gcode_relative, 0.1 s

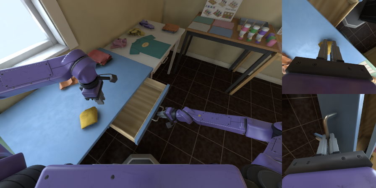R 437 -134 747, 35 58 -73, 37 63 68, 10. L 392 192 1010, 0 0 -100, -100 -1 0, 14. Base. Head 0 54. Camera 125 2 1436, 58 0 -81, 0 -100 0

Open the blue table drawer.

T1 G91 G1 X-2.6 Y-4.3 Z0.0 A0.0 B0.0 C0.0 S0.0
